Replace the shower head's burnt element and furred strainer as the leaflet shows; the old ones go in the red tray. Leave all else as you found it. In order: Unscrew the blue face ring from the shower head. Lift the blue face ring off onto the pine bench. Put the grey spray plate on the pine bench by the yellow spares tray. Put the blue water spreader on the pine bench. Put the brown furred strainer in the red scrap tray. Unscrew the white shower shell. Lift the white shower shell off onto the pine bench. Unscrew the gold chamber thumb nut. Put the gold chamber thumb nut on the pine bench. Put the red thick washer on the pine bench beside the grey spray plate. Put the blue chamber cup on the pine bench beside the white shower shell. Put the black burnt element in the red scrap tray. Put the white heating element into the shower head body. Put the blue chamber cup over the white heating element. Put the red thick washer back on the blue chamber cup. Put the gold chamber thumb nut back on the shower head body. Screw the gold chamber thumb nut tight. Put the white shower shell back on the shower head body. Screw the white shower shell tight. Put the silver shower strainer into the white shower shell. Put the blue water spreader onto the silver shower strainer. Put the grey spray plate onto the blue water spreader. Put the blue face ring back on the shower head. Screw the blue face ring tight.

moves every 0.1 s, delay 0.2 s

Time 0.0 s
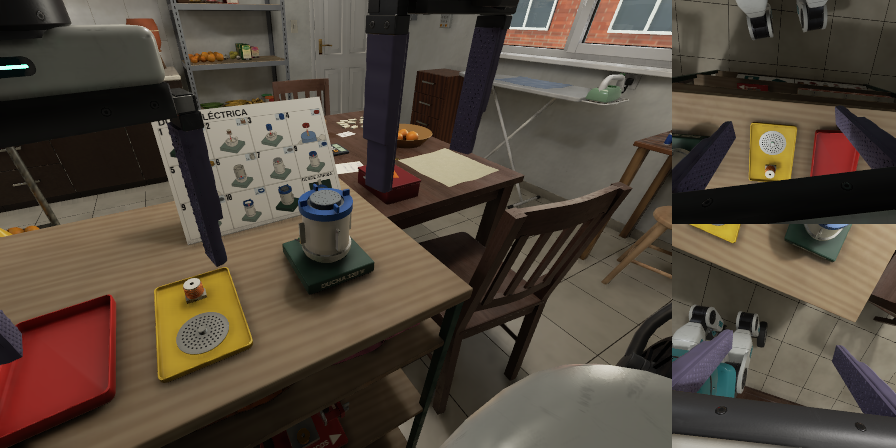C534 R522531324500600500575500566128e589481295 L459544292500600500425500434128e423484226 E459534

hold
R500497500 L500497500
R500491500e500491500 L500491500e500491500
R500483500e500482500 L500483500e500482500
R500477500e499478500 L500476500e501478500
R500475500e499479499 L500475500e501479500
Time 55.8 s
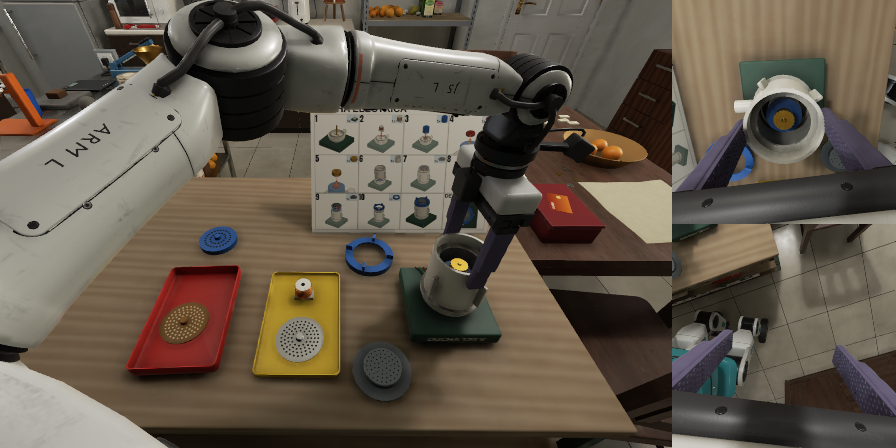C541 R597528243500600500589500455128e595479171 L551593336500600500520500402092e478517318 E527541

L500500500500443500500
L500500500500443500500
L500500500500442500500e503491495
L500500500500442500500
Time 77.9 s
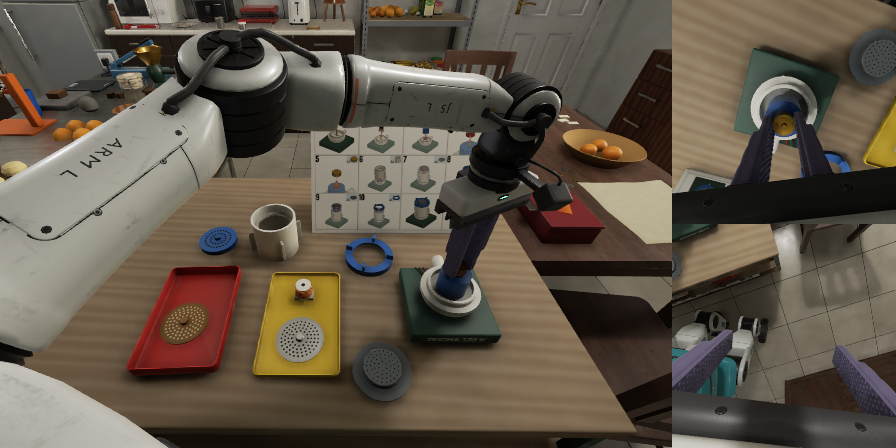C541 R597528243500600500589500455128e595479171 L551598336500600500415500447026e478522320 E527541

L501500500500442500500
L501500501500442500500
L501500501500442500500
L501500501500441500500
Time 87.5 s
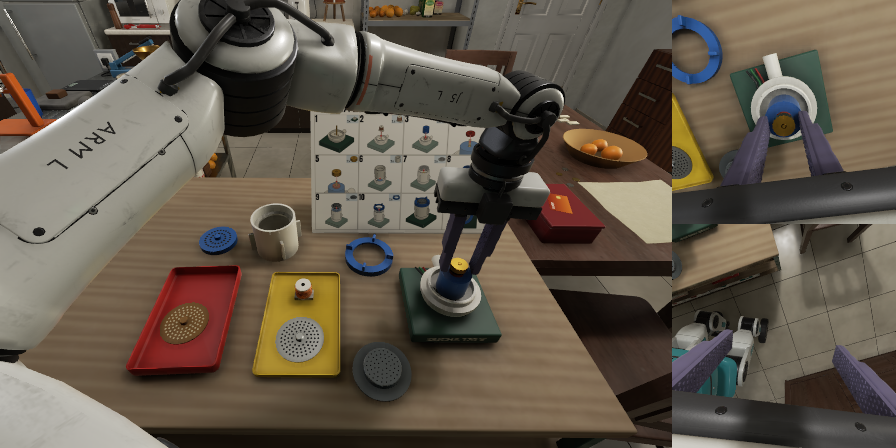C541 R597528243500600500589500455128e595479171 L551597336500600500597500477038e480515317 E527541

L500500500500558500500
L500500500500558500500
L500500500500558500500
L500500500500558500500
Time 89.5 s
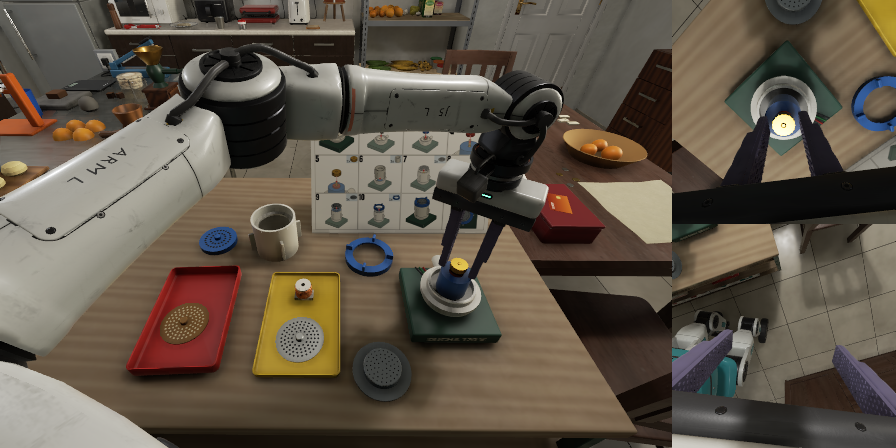C541 R597528243500600500589500455128e595479171 L551597336500600500417500556038e477525320 E527541

hold
hold
hold
L500500500500496500500
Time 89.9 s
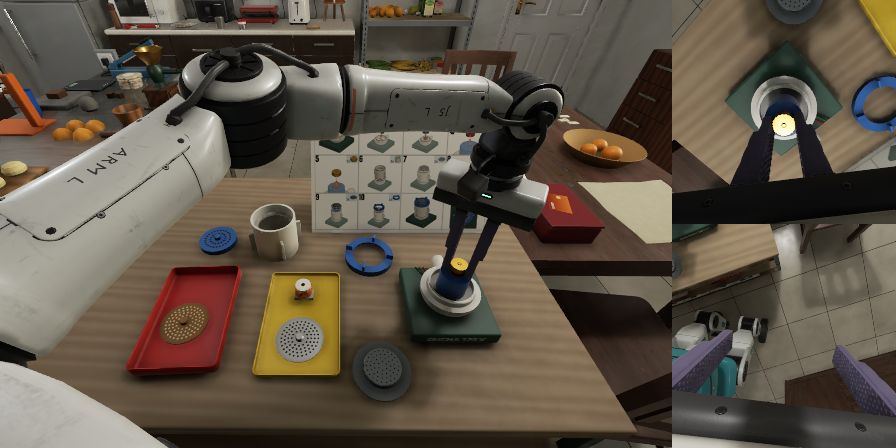C541 R597528243500600500589500455128e595479171 L551597336500600500417500556026e477525320 E527541

L500500500500476500500
L500500500500454500500e501495499
L500500500500444500500
L500500500500442500500
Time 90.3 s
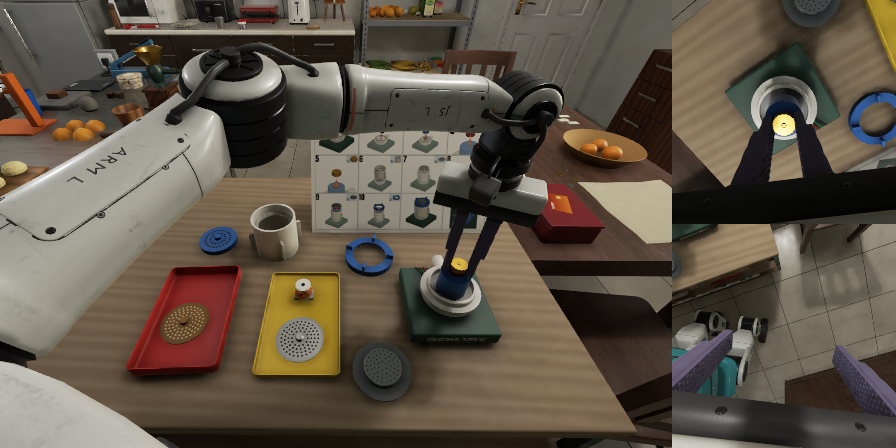C541 R597528243500600500589500455128e595479171 L551597336500600500406500533026e477525320 E527541

L500500500500442500500
L500500500500442500500e502493498
L500500500500442500500
L501500500500442500500
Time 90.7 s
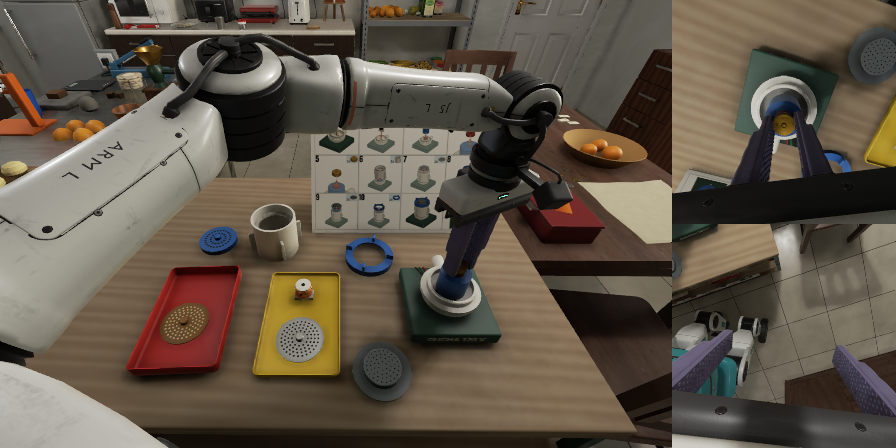C541 R597528243500600500589500455128e595479171 L551597336500600500414500449026e477523320 E527541

L501500500500442500500
L501500500500441500500
L501500501500441500500
L501500501500442500500e503493497
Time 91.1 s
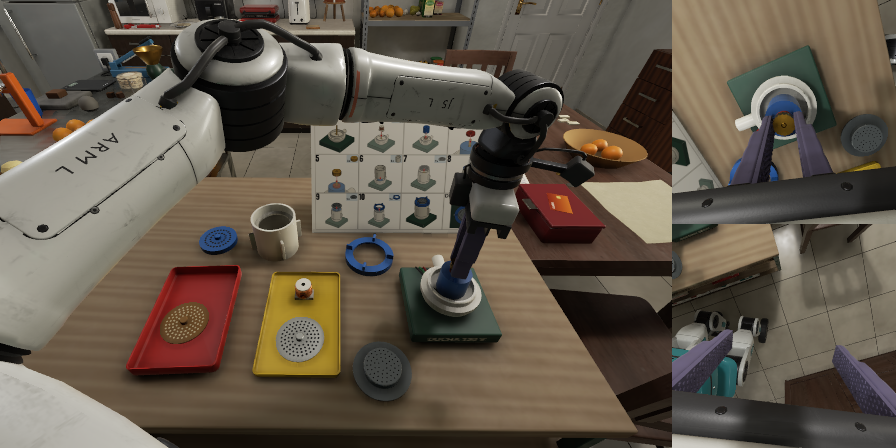C541 R597527243500600500589500455128e595479171 L551597336500600500485500401026e478520319 E527541

L501500501500442500500
L501500501500442500500
L501500501500442500500
L501500501500442500500
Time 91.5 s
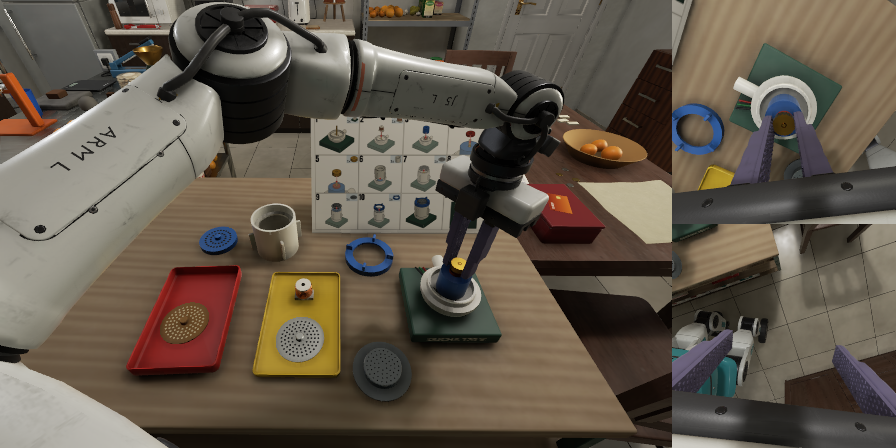C541 R597528243500600500589500455128e595479171 L551597336500600500567500426026e479517318 E527541

L501500501500442500500e504491495
L500500501500442500500
L500500501500442500500
L500500501500441500500
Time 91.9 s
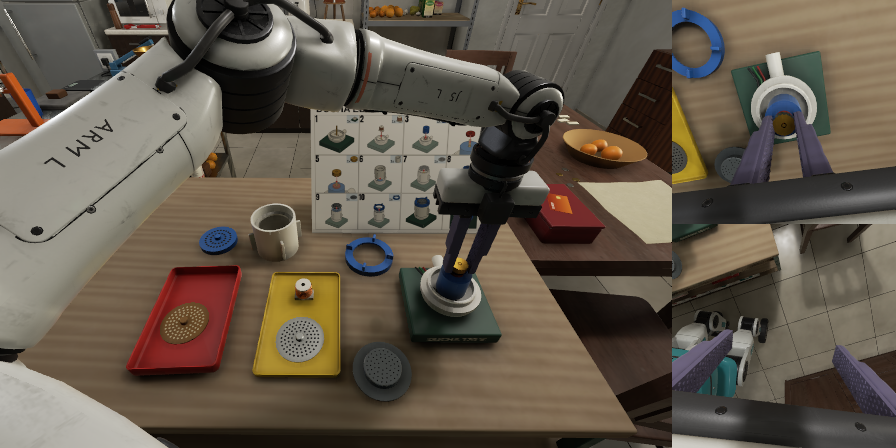C541 R597528243500600500589500455128e595479171 L551597336500600500600500504026e480514317 E527541

L500500501500441501500
L500500501500446501500
L500500501500467500500
L500500501500488500500
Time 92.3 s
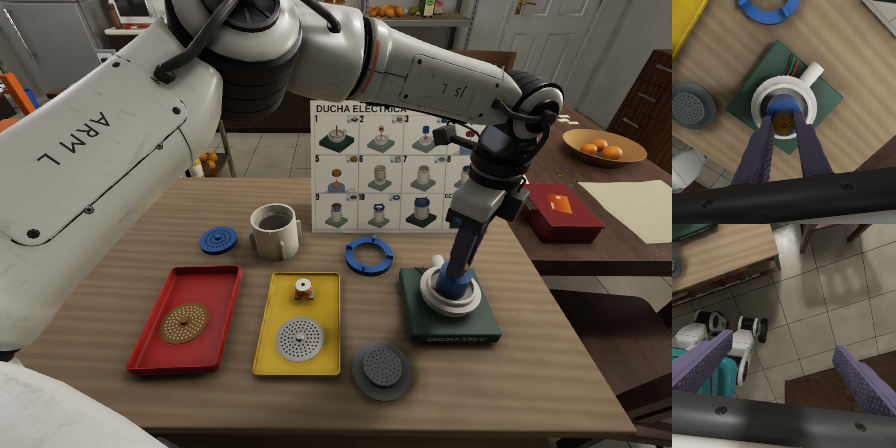C541 R597528243500600500589500455128e595479171 L551597336500600500560500580026e481511315 E527541

hold
hold
L500500501500500500512
hold
hold
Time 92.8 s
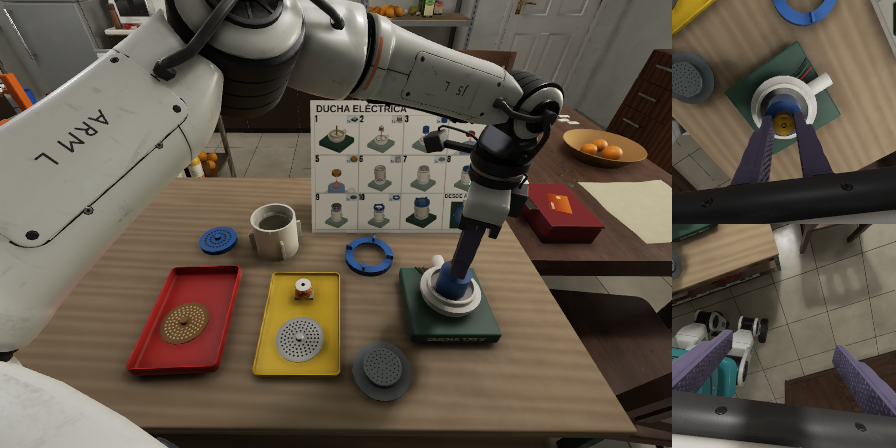C541 R597528243500600500589500455128e595479171 L551597336500600500543500590026e481510314 E527541

hold
L500501499500505500500
L500501499500525500500
L500500500500546500500
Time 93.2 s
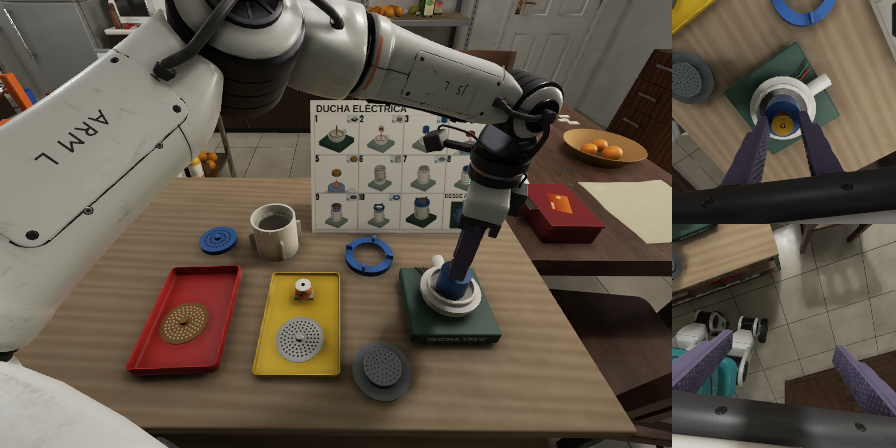C541 R597528243500600500589500455128e595479171 L551597336500600500543500590038e481510314 E527541

L500500500500556500500e498505503
L500500500500558500500
L500500500500559500500
L500500500500559500500
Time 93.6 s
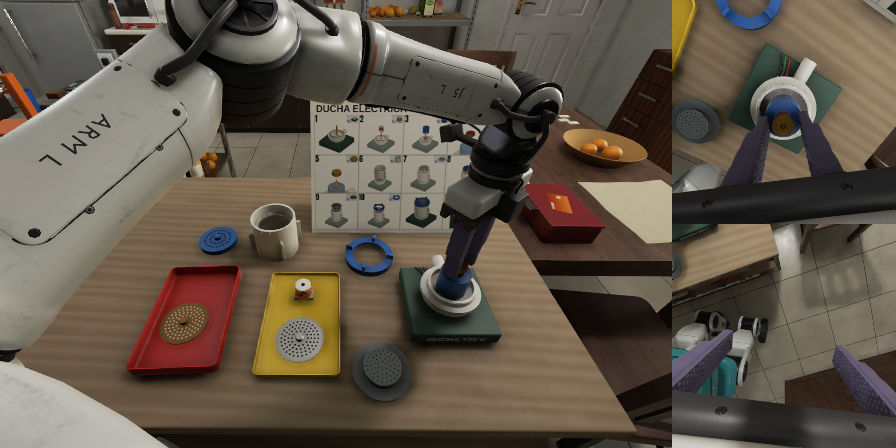C541 R597528243500600500589500455128e595479171 L551597336500600500586500552038e481512315 E527541

L500500500500558500500
L500500500500558500500
L500500500500558500500
L500500499500558500500
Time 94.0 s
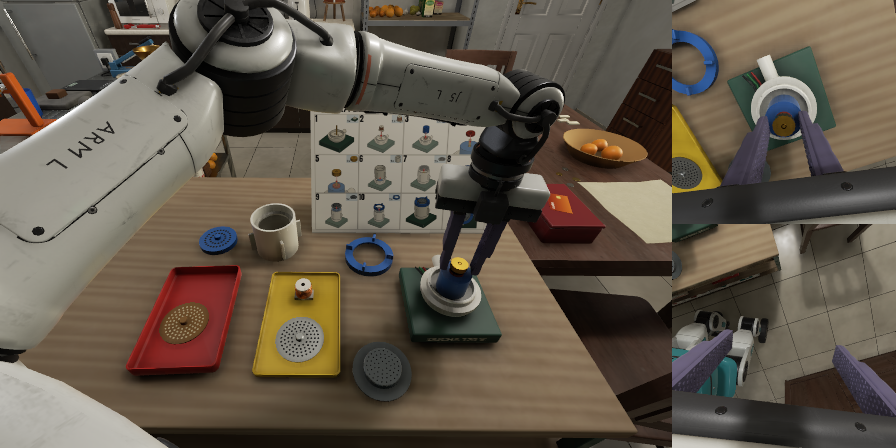C541 R597528243500600500589500455128e595479171 L551597336500600500594500466038e480516317 E527541

L500500500500558500500
L500500500500558500500e498504502
L500500500500558500500
L500500500499558500500
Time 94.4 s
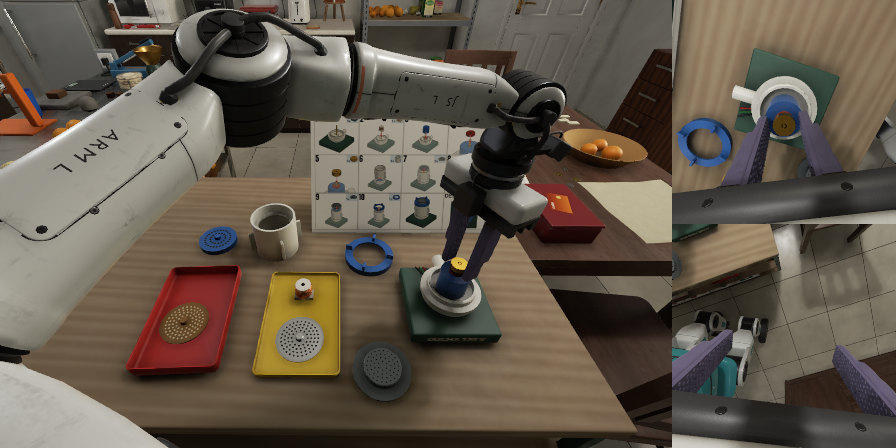C541 R597528243500600500589500455128e595479171 L551597336500600500533500406038e479519318 E527541

L500500500499558500500
L500500500500558500500
L500500500500559500500
L500500500500559500500e499503501
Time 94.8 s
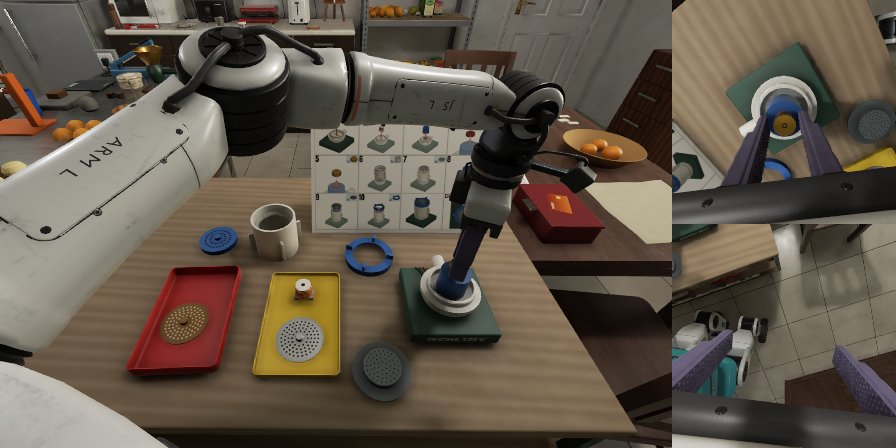C541 R597528243500600500589500455128e595479171 L551597336500600500448500414038e478521319 E527541

L500500500500558500500
L500500500500558500500
L500501500500558500500
L500500500500554500500
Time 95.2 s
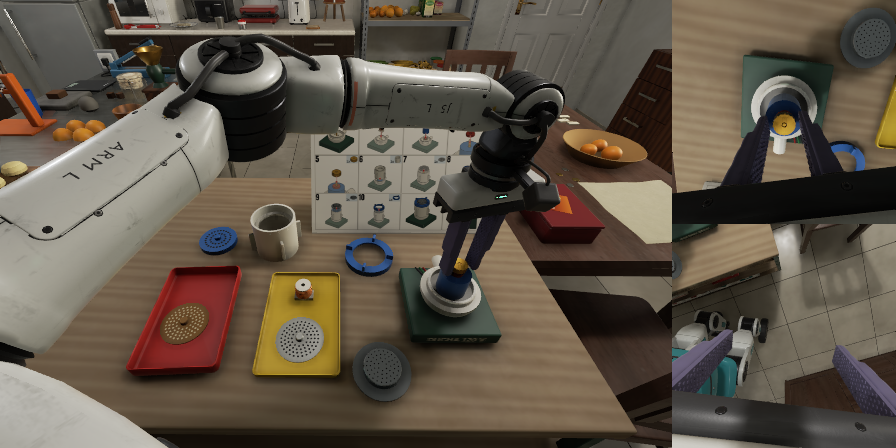C541 R597528243500600500589500455128e595479171 L551597336500600500401500486038e477523320 E527541

L500500500500534500500
hold
hold
L500500500500500500500
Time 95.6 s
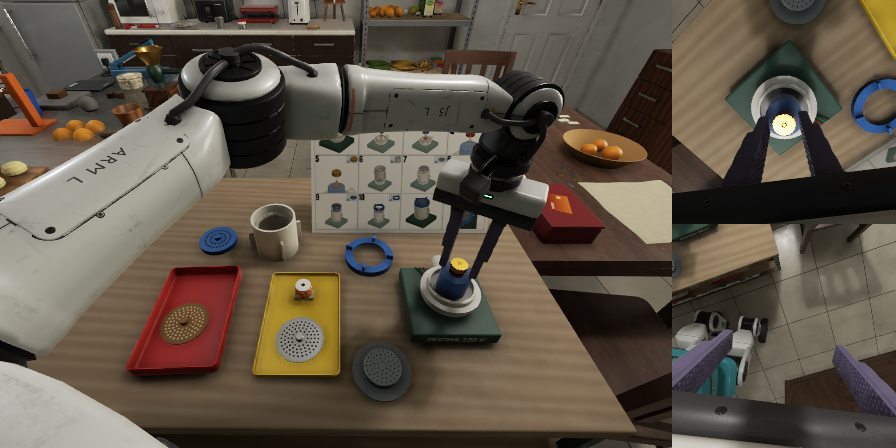C541 R597528243500600500589500455128e595479171 L551597336500600500417500556038e477525321 E527541

hold
hold
L500500500500500500462
hold
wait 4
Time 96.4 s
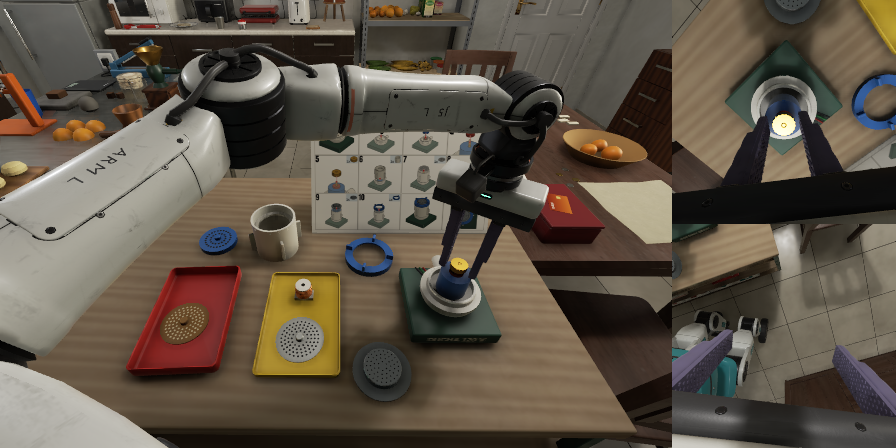C541 R597528243500600500589500455128e595479171 L551597336500600500418500557028e477525321 E527541

L500500500500496500500
L500500500500475500500
L500500500500453500500e501493498
L500500500500444500500
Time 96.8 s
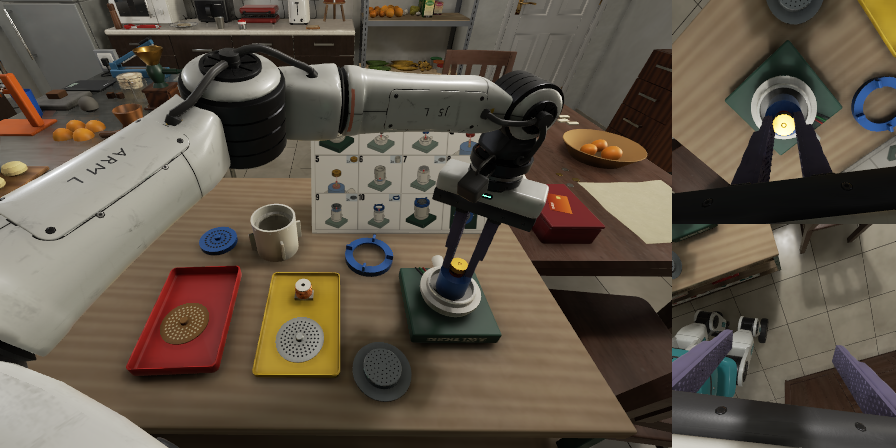C541 R597528243500600500589500455128e595479171 L551597336500600500414500551025e477525321 E527541

L500500500500442500500
L500500500500442500500
L500500500500442500500
L501500500500442500500
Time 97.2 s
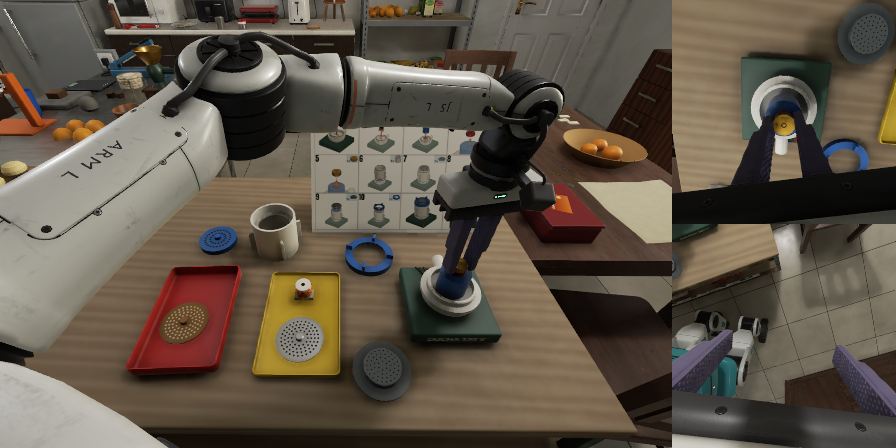C541 R597528243500600500589500455128e595479171 L551597336500600500405500469025e477523320 E527541

L501500500500442500500
L501500500500442500500
L501500500500442500500e502492497
L501500501500442500500
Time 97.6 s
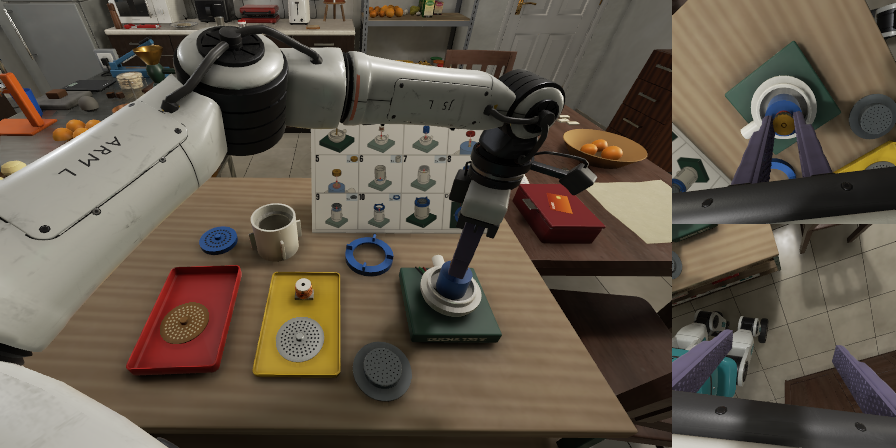C541 R597528243500600500589500455128e595479171 L551597336500600500463500407025e478521319 E527541

L501500501500442500500
L501500501500442500500
L501500501500442500500
L501500501501441500500
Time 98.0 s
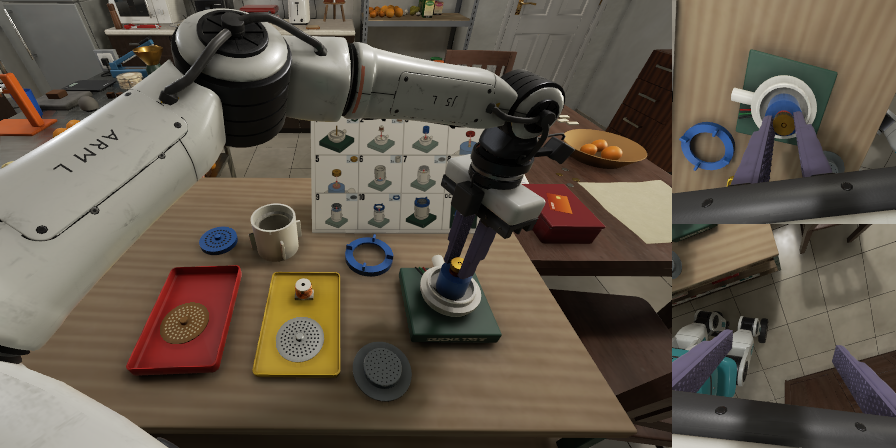C541 R597528243500600500589500455128e595479171 L551597336500600500548500412025e479518318 E527541

L501500501501441500500e502491496
L501500501500442500500
L501500501500442500500
L500500501501442500500
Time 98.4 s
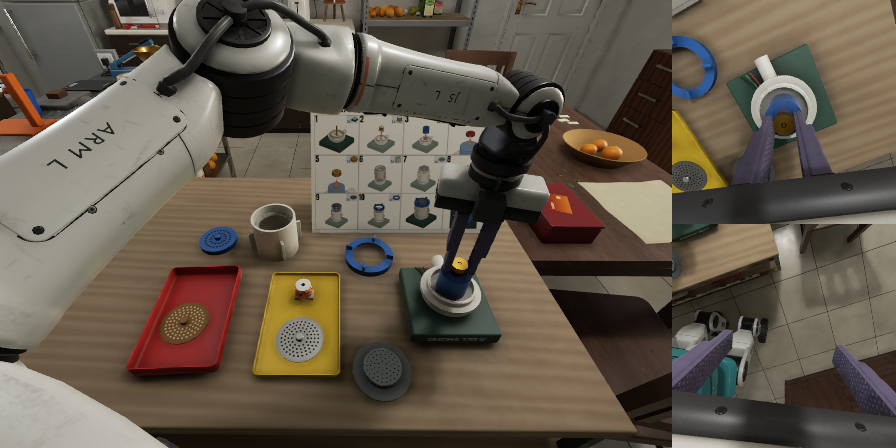C541 R597528243500600500589500455128e595479171 L551597336500600499598500482025e479516317 E527541

L500500501501442500500
L500498501500442500500e505489493
L500496501500446500500
L500496501500466501500
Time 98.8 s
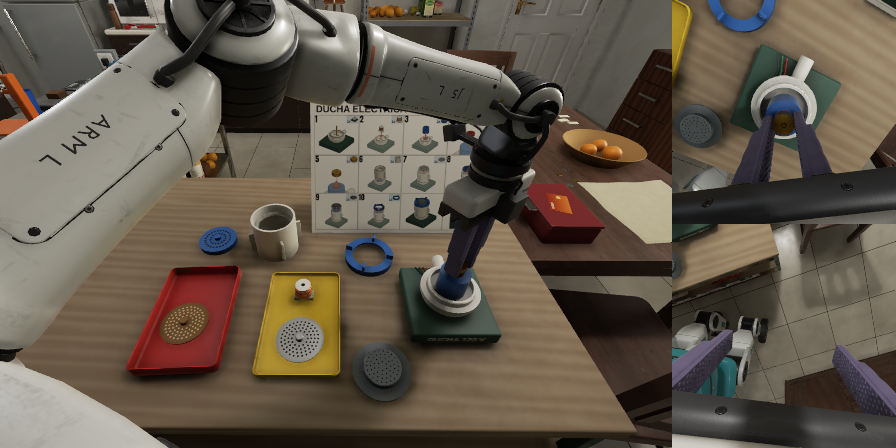C541 R597528243500600500589500455128e595479171 L551597336500600500577500564025e480513316 E527541

hold
hold
hold
L500489500
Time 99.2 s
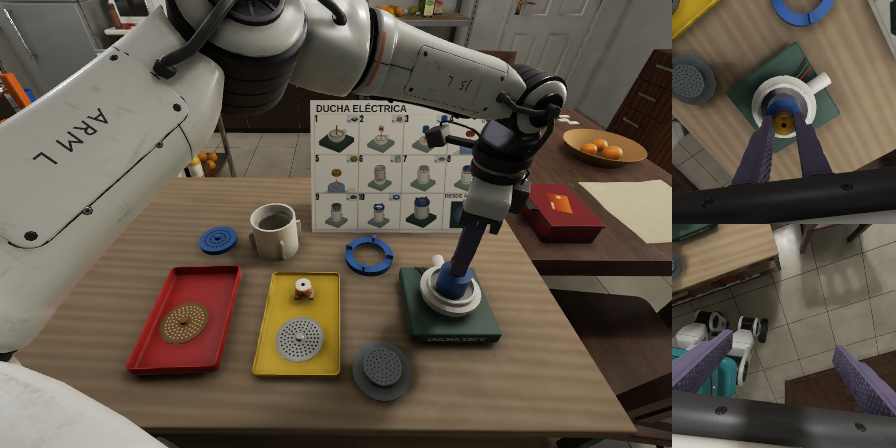C541 R597528243500600500589500455128e595479171 L551596336500600499545501589025e482510313 E527541

L498478501501502500500
L489477503500514500500
L478486504500528500500
L468500507500538500500
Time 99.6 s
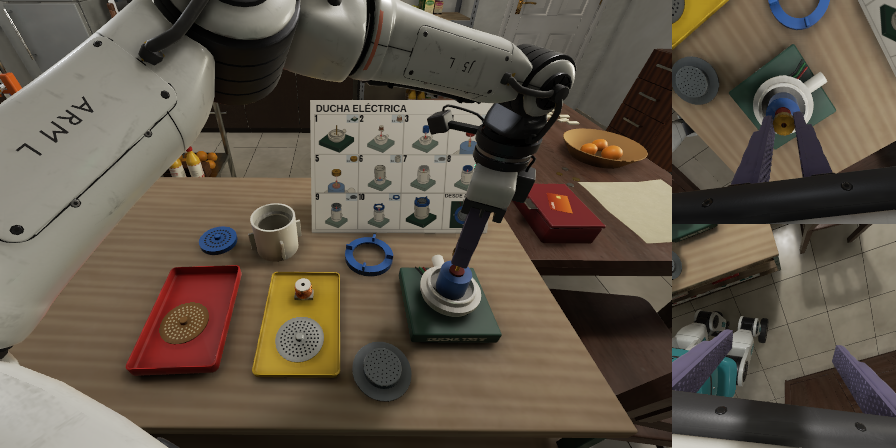C541 R597528243500600500589500455128e595479171 L550590336500600500549500587025e481507313 E527541

L461514508499544500500
L461523508499546500500
L464529507500546500500
L467533507500545501500
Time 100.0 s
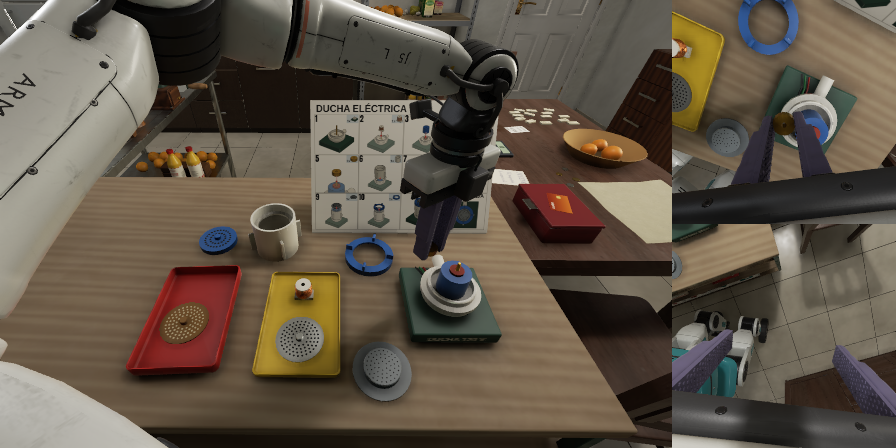C541 R597528243500600500589500455128e595479171 L535592339500600500589500545025e467505318 E527541

L469534507500545501500
L470535506500546500500e476517509
L472535506500545500500
L476534505500541500500
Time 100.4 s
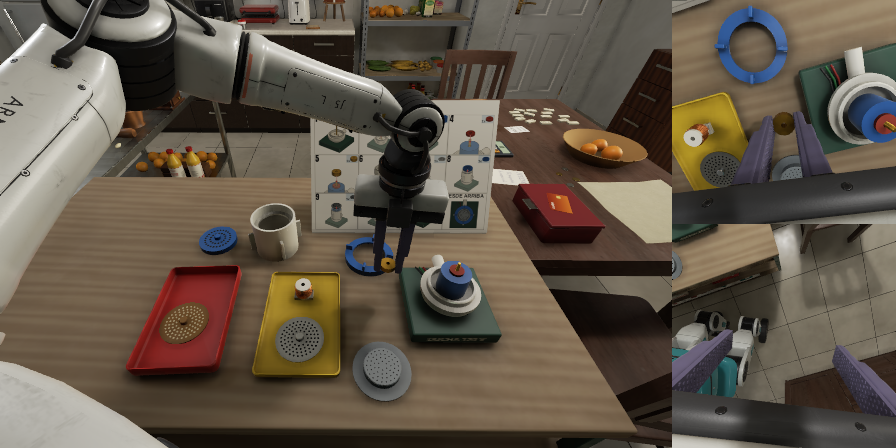C541 R597528243500600500589500455128e595479171 L521606342500600500597500477025e454513325 E527541

L482531504500535500500
L490526502500524500500
L497520500500513500500
L499511500500505500500
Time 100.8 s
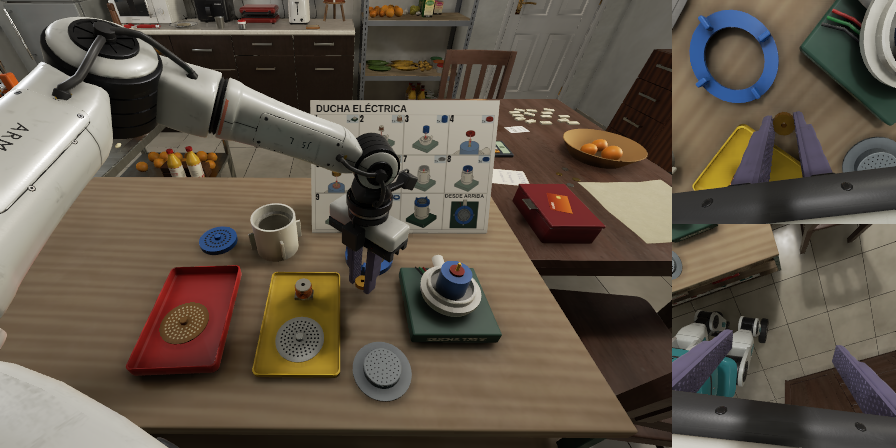C541 R597528243500600500589500455128e595479171 L512621344500600500569500428025e446521327 E527541

hold
hold
hold
L500501501500500500513
hold
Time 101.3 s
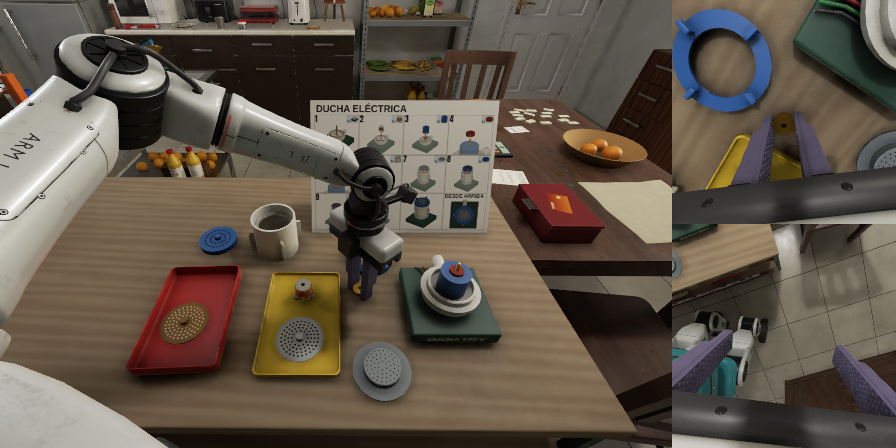C541 R597528243500600500589500455128e595479171 L511625344500600500564500423025e446524328 E527541

hold
L500501500
hold
hold
L500496500
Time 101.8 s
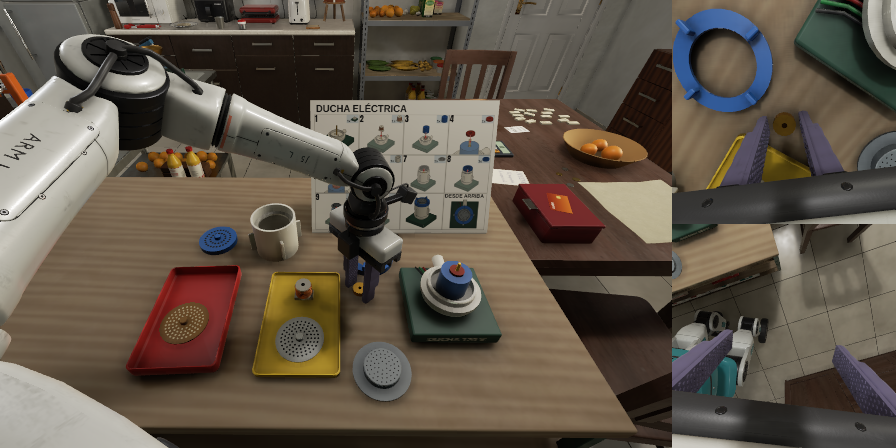C541 R597528243500600500589500455128e595479171 L511625344500600500564500423038e446524328 E527541

L500489500
L503479500500502500500
L508470498500505500500
L517462496500509500500
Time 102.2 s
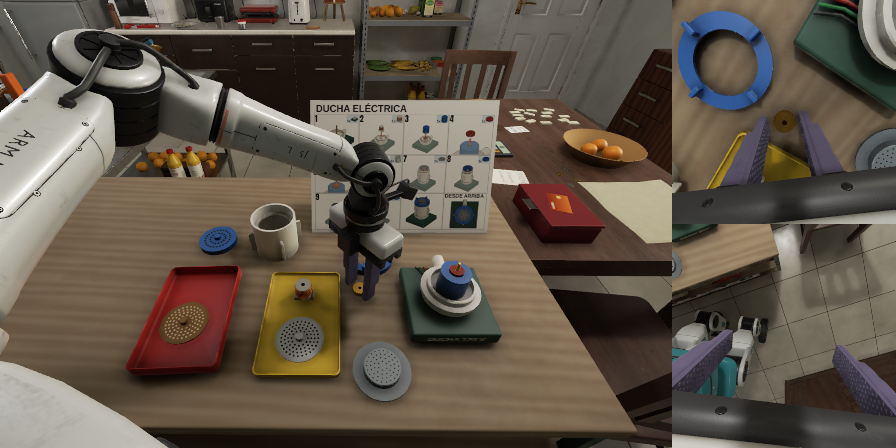C541 R597528243500600500589500455128e595479171 L511622344500600500564500423038e445523328 E527541

L529456493500513500500
L539454492500516501500e531481492
L544456491500517501500e538484490
L548462489500517500500e542490489
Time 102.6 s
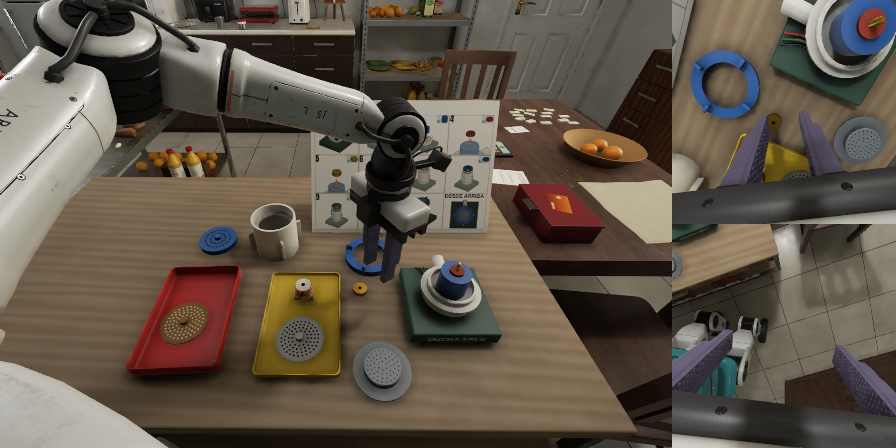C541 R597528243500600500589500455128e595479171 L521604342500600500550500414038e449517326 E527541

L551469488500516500500e547496486
L548483489500515500500e545503485
L538502492500513500500e537510488
L524510496500508499500
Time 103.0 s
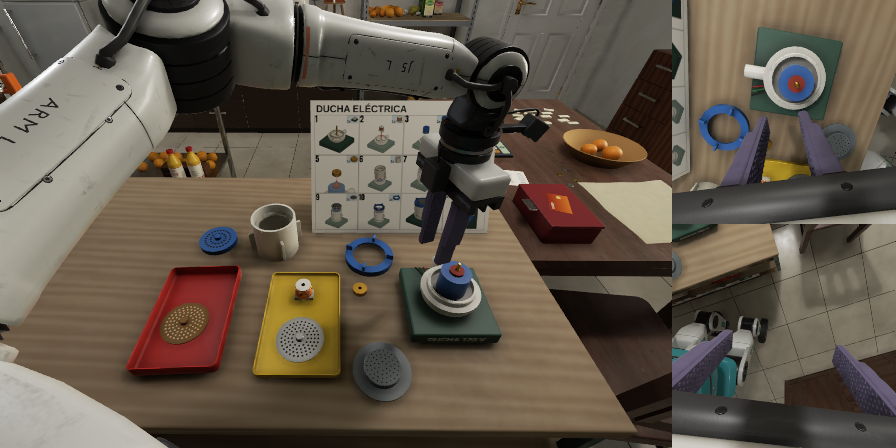C541 R597528243500600500589500455128e595478171 L542589338500600500527500404038e467512321 E527541

L510506499500503499500
hold
hold
hold
